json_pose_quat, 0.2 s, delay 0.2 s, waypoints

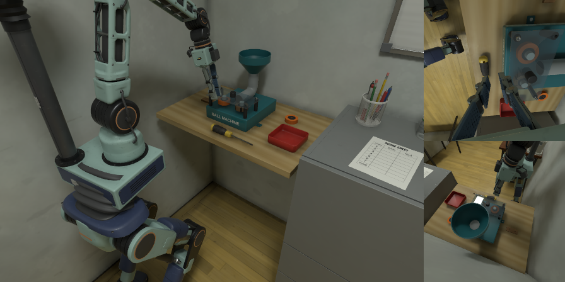R 433 -114 961, 1 -26 -97, 100 5 -1, 23. Base. Camera -446 -622 1425, 70 43 -57, 50 -86 -2
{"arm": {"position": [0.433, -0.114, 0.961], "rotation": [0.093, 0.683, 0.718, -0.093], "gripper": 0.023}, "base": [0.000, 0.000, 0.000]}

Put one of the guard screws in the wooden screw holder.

{"arm": {"position": [0.488, -0.059, 0.971], "rotation": [0.019, 0.622, 0.783, -0.018], "gripper": 0.020}}
